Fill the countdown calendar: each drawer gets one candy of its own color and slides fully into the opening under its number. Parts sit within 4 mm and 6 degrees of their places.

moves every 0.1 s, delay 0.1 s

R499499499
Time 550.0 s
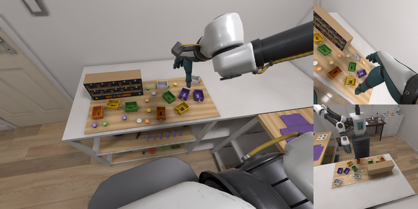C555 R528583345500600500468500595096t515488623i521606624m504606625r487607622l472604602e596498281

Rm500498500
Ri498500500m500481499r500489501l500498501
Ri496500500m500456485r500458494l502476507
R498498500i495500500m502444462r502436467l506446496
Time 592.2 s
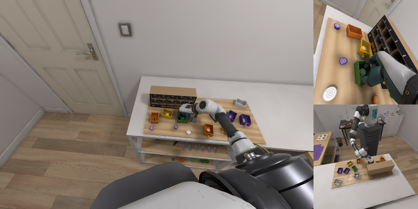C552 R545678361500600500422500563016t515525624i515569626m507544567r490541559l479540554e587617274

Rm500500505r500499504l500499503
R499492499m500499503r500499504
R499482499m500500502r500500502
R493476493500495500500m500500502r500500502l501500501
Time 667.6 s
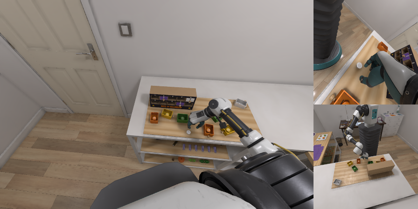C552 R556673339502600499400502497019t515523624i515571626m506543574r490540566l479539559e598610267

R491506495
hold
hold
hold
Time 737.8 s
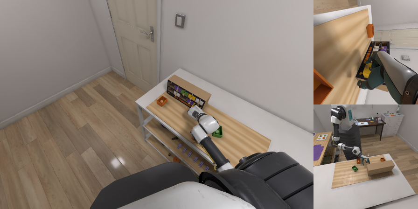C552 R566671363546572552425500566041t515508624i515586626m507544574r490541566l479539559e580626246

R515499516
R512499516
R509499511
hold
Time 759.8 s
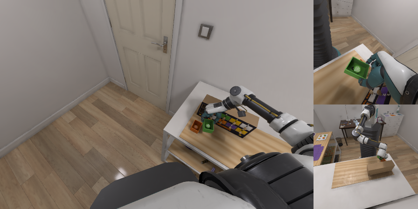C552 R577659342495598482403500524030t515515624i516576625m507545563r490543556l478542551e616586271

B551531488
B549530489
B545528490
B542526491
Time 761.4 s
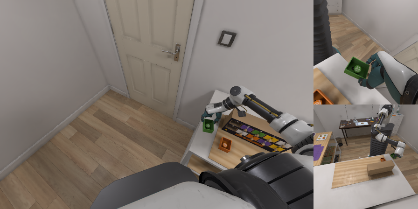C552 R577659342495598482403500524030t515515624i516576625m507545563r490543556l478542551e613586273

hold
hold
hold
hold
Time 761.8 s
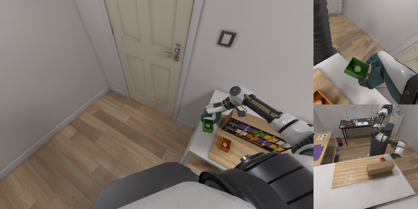C552 R576659342495598482403500524030t515515624i516576625m507545563r490543556l478542551e613586273

hold
R495501504500507500500t503515498i501485497
R491504510500514499500
R486507517501523499500
R484507520501528500500
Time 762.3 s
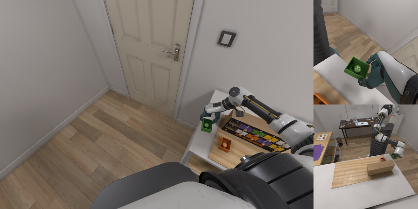C552 R575660344494598482405500532030t517515624i515576625m507545563r490543556l478542551e612587273

R484508521501532501500t500516498
R486507519501533501500
R489506517501533500500
R493504513502533500500
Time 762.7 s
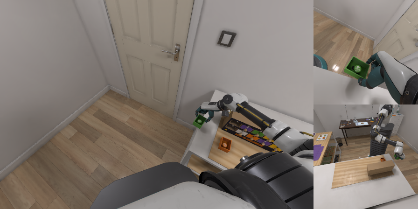C552 R570663352488598486425500566030t517515624i515576625m507545563r490543556l478542551e611592269

R496503509502532500500
R498501506501531500500
R501499503501530500500
R504498500501530500500t499515498
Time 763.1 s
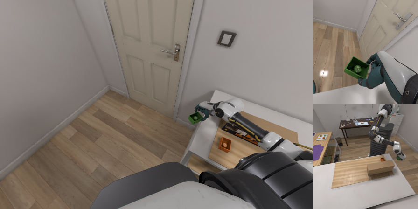C552 R568665356483598494459498591030t516515624i515576625m507545563r490543556l478542551e609598263

R507499496501531500500
R508499494500532500500
R510498491500533499500
R513498488500534499500
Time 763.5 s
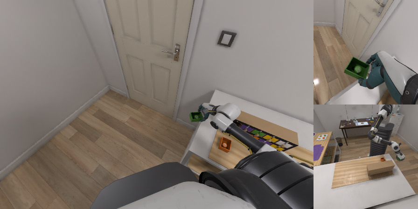C552 R570665356481598502498498600030t515515624i515576625m507545563r490543556l478542551e607603256

R516498484501535499500
R518499482501536499500
R519498479500537500500
R521499477500537500500
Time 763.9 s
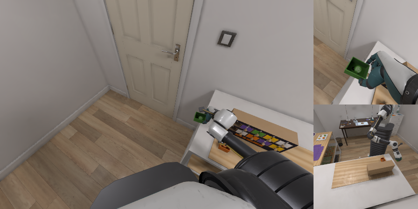C552 R576664351485598510542497590030t515515624i515576625m507545563r490543556l478542551e603607248

R522499475500538500500
R522500474500538500500
R522500472499538500500
R521501471499538500500
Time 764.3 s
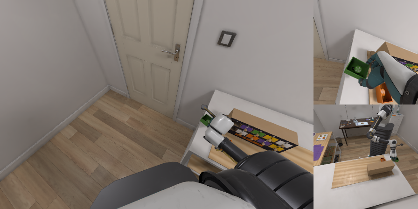C552 R585664342491598517581497559030t515515624i515576625m507545563r490543556l478542551e600611244

R520501471499538500500
R520502472499539500500
R519503475499539500500
R518505478499538501500
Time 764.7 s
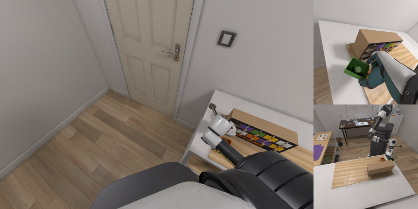C552 R594665331499598519599498513030t515515624i515576625m507545563r490543556l478542551e597613243

R517505482499537501500
R517504487499534500500
R515503494499528500500
R512502499499520501500
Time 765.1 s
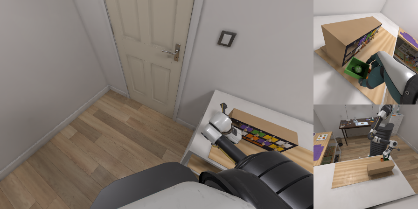C552 R602667323507598517594499465030t515515624i515576625m507545563r490543556l478542551e597614247

R507500501500511501500
R502499501500505500500
R499499500
hold
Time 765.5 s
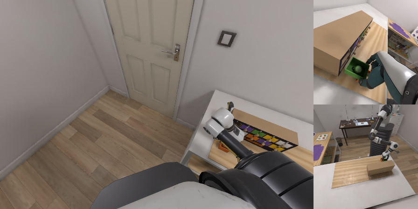C552 R605668322510598515585500448030t515515624i515576625m507545563r490543556l478542551e598612251

hold
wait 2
R499499502
hold
hold
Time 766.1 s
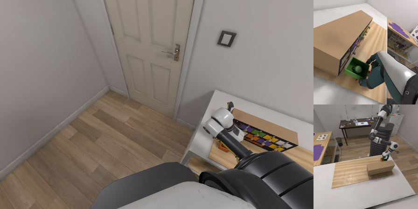C552 R605668323510598515585500447030t515515624i515576625m507545563r490543556l478542551e598613251

hold
R499498501499499501500
R501497502496496503500
R503495503492493506500
R504494504491492507500
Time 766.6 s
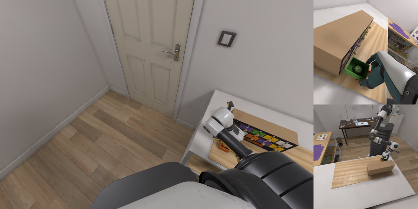C552 R606668323508599513586500449030t515515624i515576625m507545563r490543556l478542551e599612252

R504493504492494506500
R504494503493495505500
R503494502494496504500
R502495503496497503500
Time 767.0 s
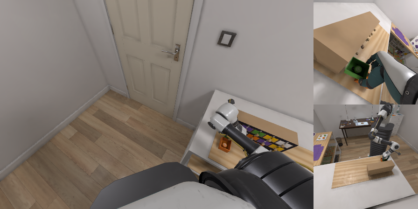C552 R607667324499600503590502456030t515515624i515576625m507545563r490543556l478542551e604606256

R501496503
R501496502t502515498
R502496501
hold
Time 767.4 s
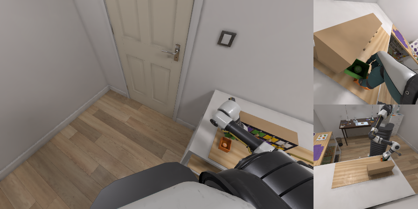C552 R608665325496600499591503459030t515515624i515576625m507545563r490543556l478542551e606603258

R501499500502500498500
R500501500505500496500
R499503500508501495500
R498504501509502495500
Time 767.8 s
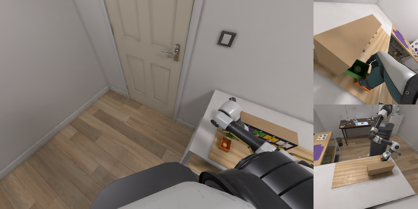C552 R609665325498600502591502459030t515515624i515576625m507545563r490543556l478542551e607602257

R498504502508502495500
R498504503507503495500
R499503504506504496500
R499502506504504497500
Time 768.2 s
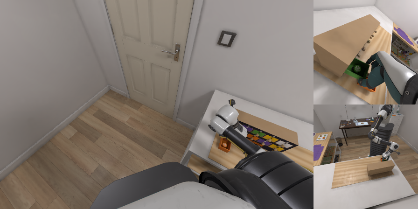C552 R609667326505599512590501456030t515515624i515576625m507545563r490543556l478542551e603607254

R500501507503504498500
R499500506502504499500
R501499506501503499500
R501499506500502500500
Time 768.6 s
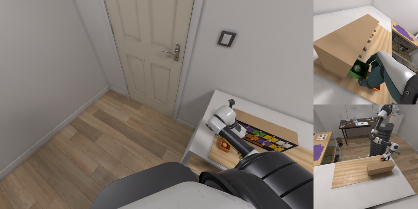C552 R609668328508598517587501452030t515515624i515576625m507545563r490543556l478542551e600611254

R501498506500502500500
R501498506500502500500
R501498506
R501499506
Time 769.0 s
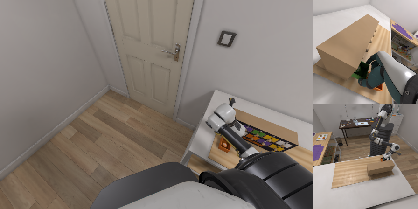C552 R610668330509598516586501449030t515515624i515576625m507545563r490543556l478542551e598612257

R502499506t500516498
R502498506500501500500
R502498505
hold
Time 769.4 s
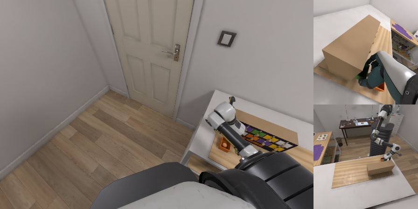C552 R611668333509598516586501448030t515515624i515576625m507545563r490543556l478542551e597613259

hold
hold
Rt501511499i501489499
Rt500503500i500497500
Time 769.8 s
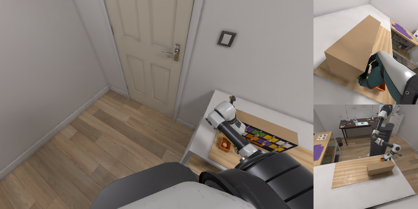C552 R612668333509598516585501448030t515515624i515576625m507545563r490543556l478542551e597613259

Rt500499500i500501500
Rt500497500i500503500
Rt500495500i500505500m500500501r500500501
Rt500493500i500508500m500499505r500499502l500498504
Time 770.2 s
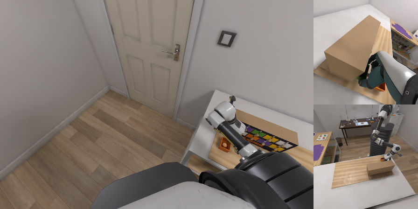C552 R612668333509598516585501448034t515513625i515578625m507545563r490543556l478542551e597613259

Rt500496500m500498507r500498506l500499503
Rm500498508r500499504l501497504
R498498498t500501500i500501500m500500506r500498506l501499504
R495499493m500501504r500499505l501499504
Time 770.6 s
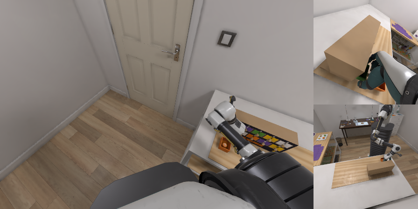C552 R612668333509598516585501448042t515507625i515586625m507543569r490541561l478540555e597613259

R493500487r500499503
R493503479m500500502r500500502
R497505475l500500501
R507505477
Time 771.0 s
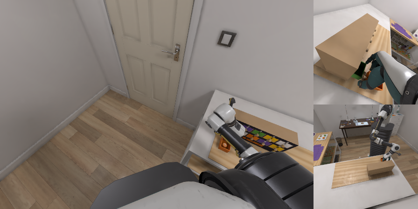C552 R610669329509598516585501448041t515508625i515586625m507544573r490540565l479539559e598612256

R514504483
R516502493
R514500503
R512499513
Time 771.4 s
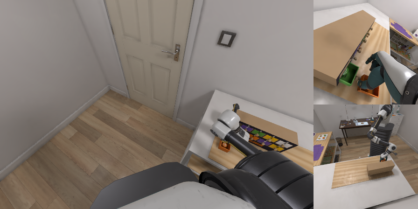C552 R614671322509598516585501448041t515508625i515586625m507543574r490540566l478539559e605605252

R511498519
R509498518t501500500
R506498513
R502499506
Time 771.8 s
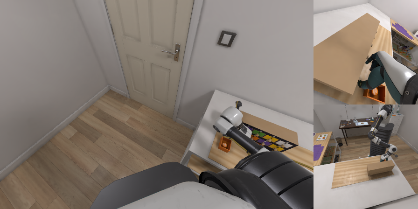C552 R619671328509598516585501448041t514508625i515586625m507543574r490540566l478539559e605605255

R500499502
hold
hold
hold
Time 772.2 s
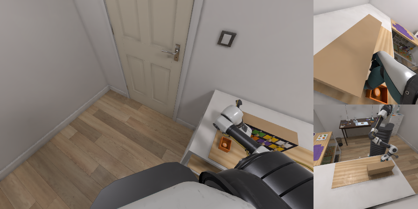C552 R620671329509598516585501448041t515508624i515586625m507543574r490540566l478539559e604606257

R498498499t501499500i500501500
R494495493500499500500
R489491487500497499500
R484481487500488495500
R481472493499478492500
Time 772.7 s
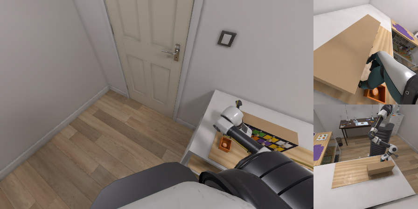C552 R618670327509598516586501449042t515508625i515586625m507543574r490540566l478539559e606604254

R480465501499470489500
R480463506499466488500
R480465509499464487500
R480469512498464486500
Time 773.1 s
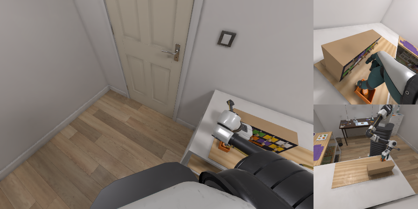C552 R611658326515597520598488482042t515507624i515586625m507543574r490540566l478539559e611597249

R481474514497465486500
R482478516496465485500
R483486518495465485500
R484493519494464486500
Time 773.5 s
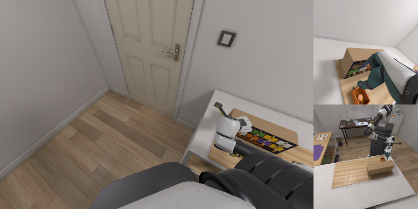C552 R605648331523594525591470529042t515507624i515586625m507543574r490540566l478539559e615590248

R485501518492465486500
R486508517490465487500
R487515515489466488500
R487518514488466488500
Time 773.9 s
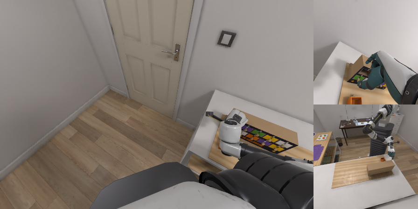C552 R600647337528592528561461569042t515507624i515586625m507543574r490540566l478539559e619582250

R488521512488467489500
R489522510488467490500
R490523508487467491500
R491523507487467492500
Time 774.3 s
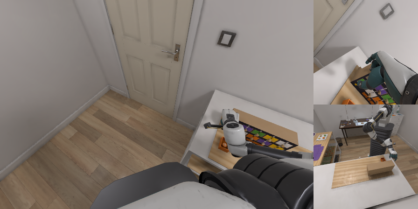C552 R596655342530592526518468593042t515507624i515586625m507543574r490540566l478539559e621574256

R492523506487467493500
R493522503487467494500
R494520500487468496500
R497518497487470497500
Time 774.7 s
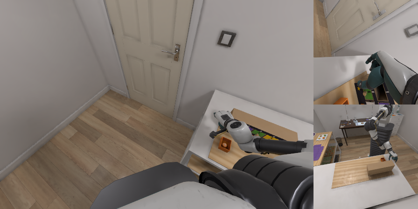C552 R593664343529593523473485595042t515507624i515586625m507543574r490540566l478539559e622567264

R500513495488476498500e499508496
R501509494490481499500e499513489
R499505494492484501500e500511489
R500503494493485502500
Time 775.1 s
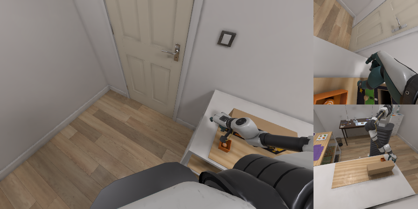C552 R593670342525595517442501582042t515507624i515586625m507543574r490540566l478539559e621569264

R503502491491482503500
R507502486488478504500
R510501479486477506500
R513497475485479509500e499497506
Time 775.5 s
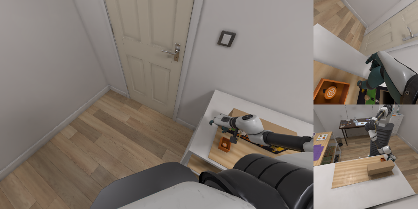C552 R594673338518598511424507565042t515507624i515586625m507543574r490540566l478539559e621568265

R517494473486485512500e500506497
R520493472486492513500
R519496474489498512500
R515498479491502510500
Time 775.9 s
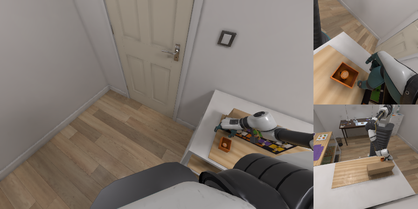C552 R600672328503600496411505546042t515507624i515586625m507543574r490540566l478539559e621569264

R509499487495503507500
hold
hold
hold
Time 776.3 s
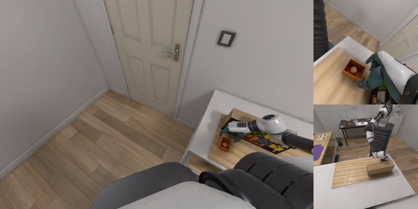C552 R605672323493599488412499548042t515507624i515586625m507543574r490540566l478539559e620575261

hold
hold
R498497499
R498496498
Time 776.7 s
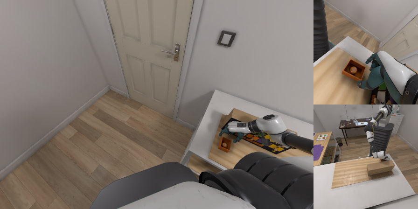C552 R605672322493599488412500548042t515507624i515586625m507543574r490540566l478539559e620575260

hold
hold
hold
R499504498
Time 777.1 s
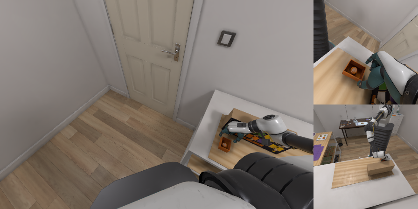C552 R604672322493599488412500548042t515507624i515586625m507543574r490540566l478539559e620574261

R499512497500501499500
R498515497
R498511498
R498505499
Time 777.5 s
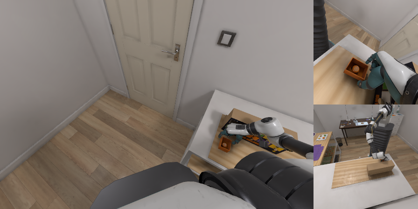C552 R604677321494599488412500548042t515507624i515586625m507543574r490540566l478539559e618581258

hold
hold
hold
Rt499511500i500488500
hold
